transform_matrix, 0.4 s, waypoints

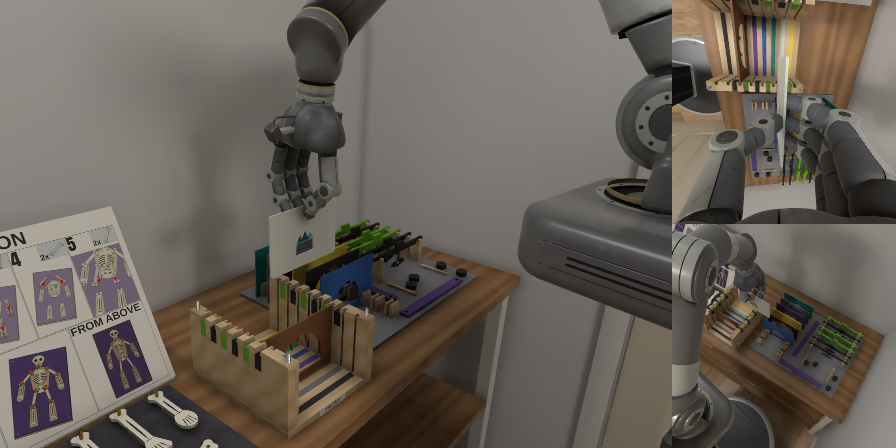R 526 204 272, 11 1 -99, 98 15 11, 0, tips 0 -12 175, 30 9 178, 0 9 177, -30 9 177. Base. Camera -159 740 559, 70 -62 -35, -65 -76 4
matrix: -0.151 0.982 0.111 0.526 0.988 0.151 0.011 0.204 -0.005 0.112 -0.994 0.272; gripper: 0.000; thumb: 0.000 -0.012 0.175; index: 0.030 0.009 0.178; middle: 0.000 0.009 0.177; ring: -0.030 0.009 0.177
base: 0.000 0.000 0.000

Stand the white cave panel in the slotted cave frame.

matrix: -0.142 0.983 0.114 0.537 0.990 0.141 0.018 0.300 0.002 0.116 -0.993 0.263; thumb: 0.000 0.001 0.169; index: 0.030 0.002 0.175; middle: 0.000 0.002 0.175; ring: -0.030 0.003 0.175
